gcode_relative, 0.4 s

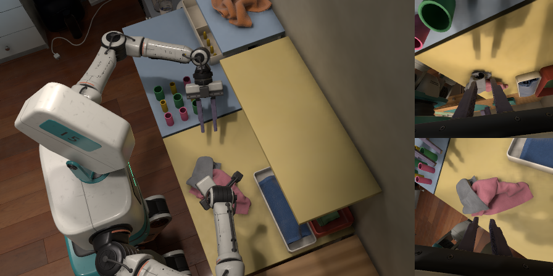R 339 -71 118, -8 40 -91, 28 -87 -41, 27. L 435 181 99, -20 -68 -70, 96 -28 0, 34. Base. Camera 267 -600 1515, 9 46 -88, 93 -35 -9

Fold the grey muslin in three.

T1 G91 G1 X-2.4 Y-0.3 Z-9.5 A2.9 B1.2 C-9.1 S27.0
